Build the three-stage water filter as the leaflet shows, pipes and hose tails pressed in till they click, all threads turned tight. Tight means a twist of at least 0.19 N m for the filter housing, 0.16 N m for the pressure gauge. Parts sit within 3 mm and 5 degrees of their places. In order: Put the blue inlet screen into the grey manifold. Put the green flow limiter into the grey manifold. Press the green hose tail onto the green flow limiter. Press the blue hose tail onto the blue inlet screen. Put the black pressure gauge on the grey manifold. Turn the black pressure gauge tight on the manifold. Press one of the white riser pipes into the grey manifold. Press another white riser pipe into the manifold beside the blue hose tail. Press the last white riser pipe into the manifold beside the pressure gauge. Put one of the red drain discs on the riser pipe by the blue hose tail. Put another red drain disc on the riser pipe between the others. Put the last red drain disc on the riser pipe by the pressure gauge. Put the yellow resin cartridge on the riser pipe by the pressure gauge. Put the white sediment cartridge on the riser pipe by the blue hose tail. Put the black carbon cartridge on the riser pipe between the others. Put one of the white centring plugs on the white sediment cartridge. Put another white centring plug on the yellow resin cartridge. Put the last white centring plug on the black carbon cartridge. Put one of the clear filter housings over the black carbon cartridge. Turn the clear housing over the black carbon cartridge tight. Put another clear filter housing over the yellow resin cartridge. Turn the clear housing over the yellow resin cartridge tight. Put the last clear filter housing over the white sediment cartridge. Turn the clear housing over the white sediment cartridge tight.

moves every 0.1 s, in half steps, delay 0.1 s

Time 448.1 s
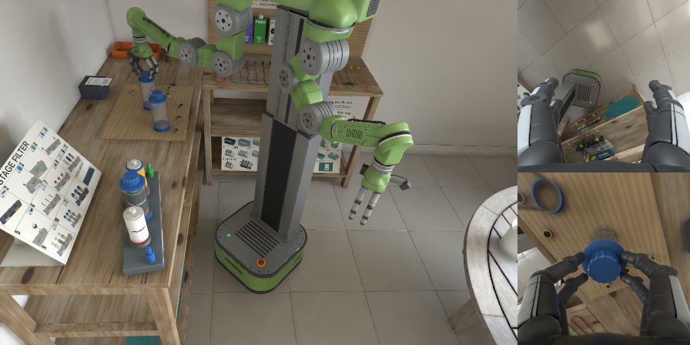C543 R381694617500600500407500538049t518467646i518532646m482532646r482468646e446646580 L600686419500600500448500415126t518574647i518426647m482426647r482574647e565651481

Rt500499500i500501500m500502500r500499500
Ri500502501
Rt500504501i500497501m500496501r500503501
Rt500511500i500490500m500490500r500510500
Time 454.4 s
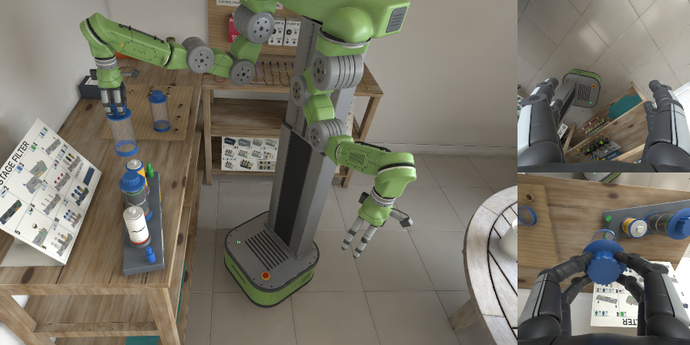C543 R398657487500600500511500401028t519478646i518522646m482523646r482477646e464622518 L589686381500600500430500429126t518574647i518426647m482426647r482574647e569651447

B510559436
B510558437
B509556439
B508552444
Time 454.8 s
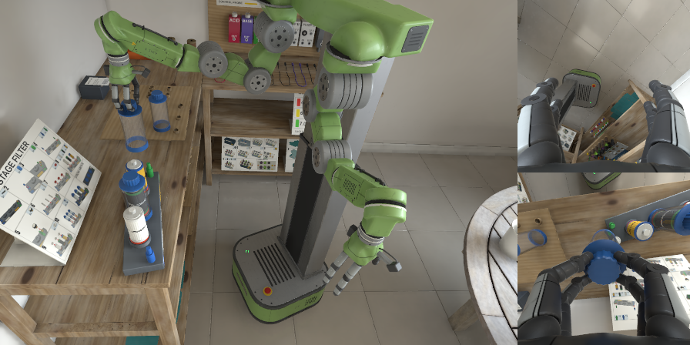C543 R404657493500600500494500400028t519478646i518522646m482523646r482477646e474622513 L575686356500600500419500442126t518574647i518426647m482426647r482574647e567651427

B507547450
Ri501481493m501480493r501522492 B506540457
Ri501481493m501480493r501522492 B505532464
Ri501481493m501480493r501522492 B503524474
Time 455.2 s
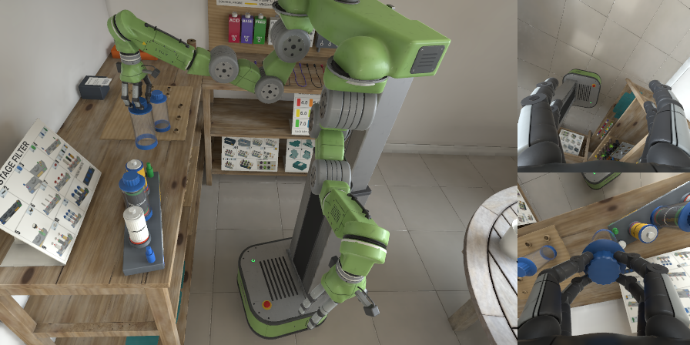C543 R412657496500600500478500402028t519478646i518522646m482523646r482477646e483622506 L559686335500600501411500455126t518574647i518426647m482426647r482574647e562651407

Rt499512496i501481493m501480493r501521492 B502515484
Ri501481493m501480493r501521492
Ri501481493m501480493r501522492
Ri501481493m501480493r501522492
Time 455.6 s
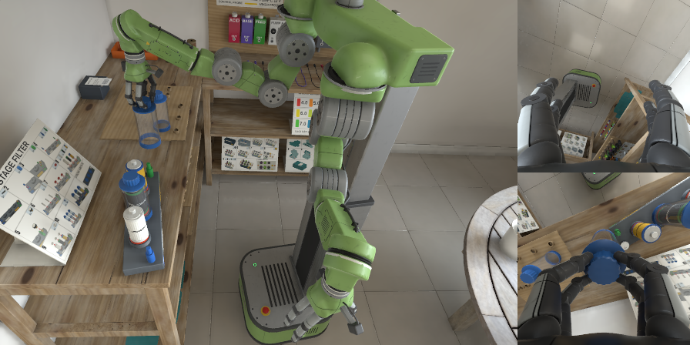C543 R414657498500600500473500404028t518478646i518522646m482523646r482477646e486622504 L552686329500600500408500460126t518574647i518426647m482426647r482574647e559651401

Ri501481493m501480493r501521492
Ri501481493m501480493r501521492
Ri501481493m501480493r501521492
Ri501481493m501480493r501522492
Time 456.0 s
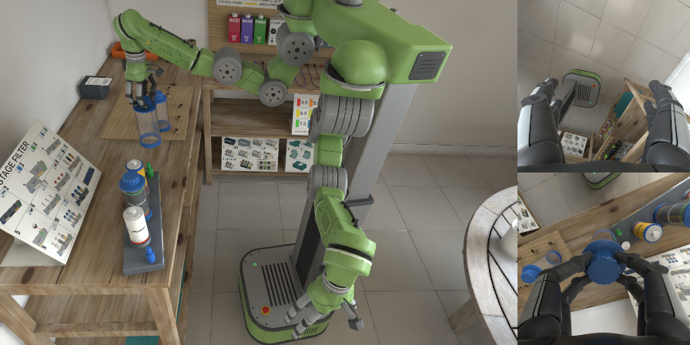C543 R414657499500600500473500404028t518478646i518522646m482523646r482477646e486622504 L553686330500600500408500460126t518574647i518426647m482426647r482574647e559651401

Ri501481493m501480493r501522492
Ri501481493m501480494r501522492
Ri501481493m501480494r501521492
R503496501i501481493m501480493r501521492
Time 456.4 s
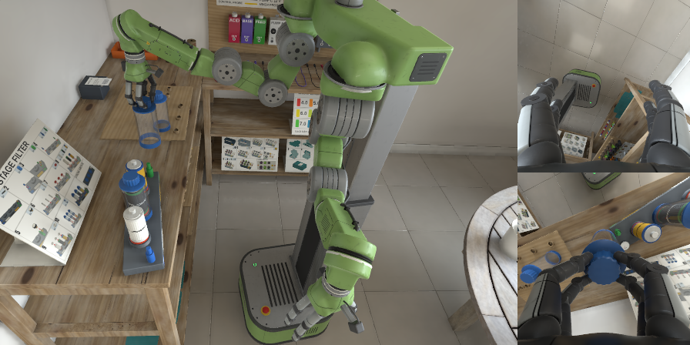C543 R414657498500600500473500404028t518478646i518522646m482523646r482477646e486622504 L553686329500600500408500460126t518574647i518426647m482426647r482574647e559651401

R499492492498496501500i501481493m501480493r501521492
R493488479498490501500i501481493m501480493r501521492
R487478462497482503500i501481493m501480493r501521492
R481470449497474503500i501481493m501480493r501521492
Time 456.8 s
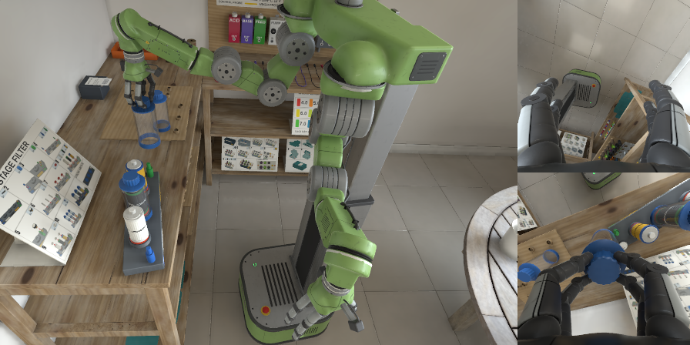C543 R413656495500600499478499402028t518478646i518522646m482523646r482477646e485621502 L553686329500600500408500460126t518574647i518426647m482426647r482574647e559651401

R482466445498468501500i501481493m501480493r501521492
R484464444500464500500i501481493m501480493r501521492
R485464448502464499500i501481493m501480493r501521492
R486468450502464499500i501481493m501480493r501521492
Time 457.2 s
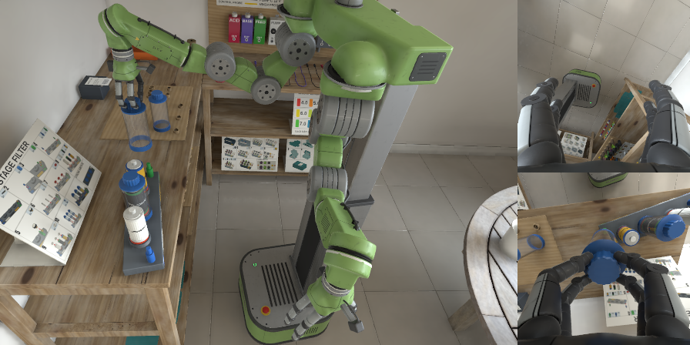C543 R409650484500600498499498400028t518478646i518522646m482523646r482477646e480615498 L552686329500600500408500460126t518574647i518426647m482426647r482574647e559651401

R489472449501464502500i501481493m501480493r501521492
R495476447501464502500i501481493m501480493r501521492
R503478446501466502500i501481493m501480493r501521492
R512482448498468501500i501481493m501480493r501521492
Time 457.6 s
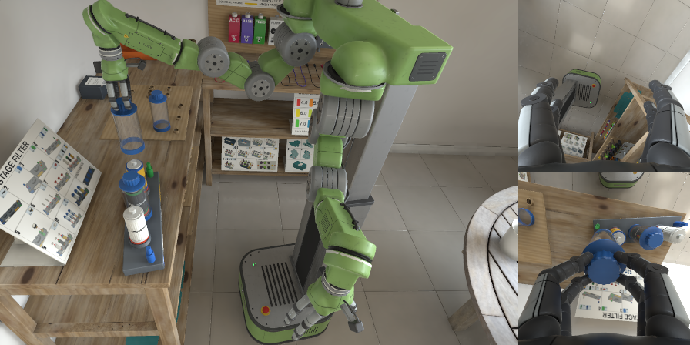C543 R406644473500600500527500404028t518478646i518522646m482523646r482477646e476609491 L552686329500600500408500460126t518574647i518426647m482426647r482574647e559651401

R515488455498474501500i501481493m501480493r501521492
R515498468500480500500i501481493m501480493r501521492
R512504479500488500500i501481493m501480493r501521492
R508510491498494501500i501481493m501480493r501521492
